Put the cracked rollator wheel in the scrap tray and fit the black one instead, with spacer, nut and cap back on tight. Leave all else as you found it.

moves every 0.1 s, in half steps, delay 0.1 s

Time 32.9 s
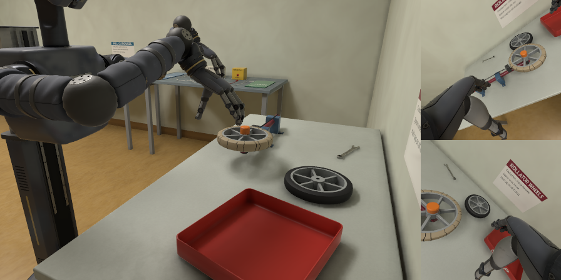C520 R510554444500600500595500470096t515488623i521606624m504606625r487607622l472604602e448530384 L500542549500600500405500530096t515512623i521394624m504394625r487393622l472396602e441542609

hold
B500500502
B500500508
B500500517
B500500526
B500500534
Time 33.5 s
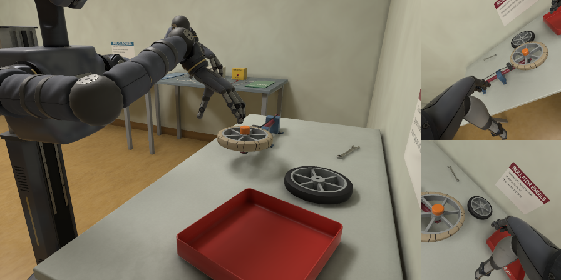C520 R511554448500600500596500473096t515488623i521606624m504606625r487607622l472604602e451530385 L498542553500600500404500527096t515512623i521394624m504394625r487393622l472396602e438542610

R500500504 L498500502 B500500542
L498500502 B500500549
B500500555
B500500560
B500500565
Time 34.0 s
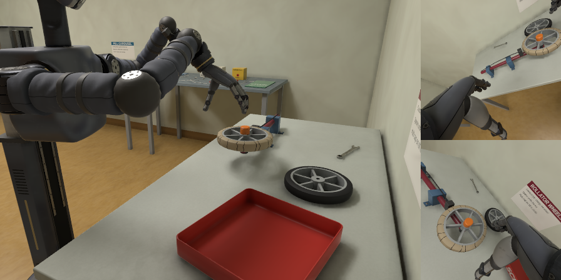C520 R515555474500600500600500491096t515488623i521606624m504606625r487607622l472604602e466530399 L483542574500600500400500509096t515512623i521394624m504394625r487393622l472396602e416543619

L498500502 B500500570
B500500574
R500498502 B500500577
B500500579
R498500500 B500500581
